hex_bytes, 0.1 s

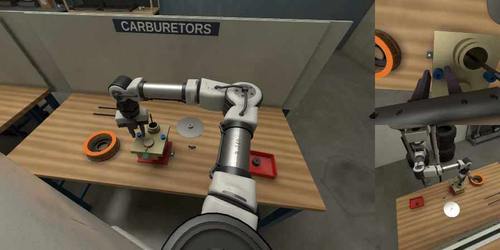R -207 502 418, -1 100 0, 98 1 17, 30. Base. Head 26 47. Camera 636, 0 73 68, 100 0 0

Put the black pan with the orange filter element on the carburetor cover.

7FE80A7E7800800800BB1800800800800800
